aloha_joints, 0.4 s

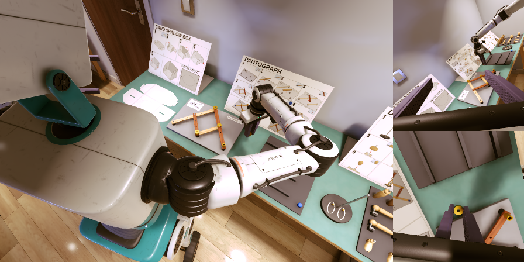R joints 72 56 -88 87 81 -76 -12, 487 -352 77, 0 0 -100, -69 72 0, 21. L joints -20 43 47 131 -58 73 -62, 355 250 392, 49 -85 -19, -85 -42 -32, 128. Torso joints 396. Base. Camera -57 -305 835, 52 22 -82, 32 -95 -4
[-0.347, 0.742, 0.822, 2.279, -1.021, 1.277, -1.087, 1.00, 1.249, 0.979, -1.535, 1.510, 1.406, -1.332, -0.216, 0.16, 0.396, 0.000, 0.000, 0.000]

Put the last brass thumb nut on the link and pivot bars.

[-0.347, 0.742, 0.822, 2.278, -1.021, 1.277, -1.087, 1.00, 1.278, 0.854, -1.553, 1.528, 1.386, -1.365, -0.586, 0.10, 0.396, 0.000, 0.000, 0.000]
